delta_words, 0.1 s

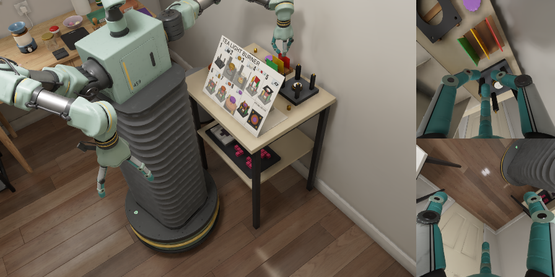R -335 843 622, 0 100 0, 66 0 75, 142, tips 0 -82 147, 71 41 147, -71 41 147. L 251 1069 1462, 2 100 1, 84 -3 54, 23, tips 0 20 147, 17 -9 146, -17 -10 146. Base. Camera 1235, -8 75 66, 99 10 0

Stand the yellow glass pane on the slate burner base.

R right 0 tipaway 0 L left 13 down 24 away 45 ccw 1 open 1t500500500i501500500m499499500 B500500500
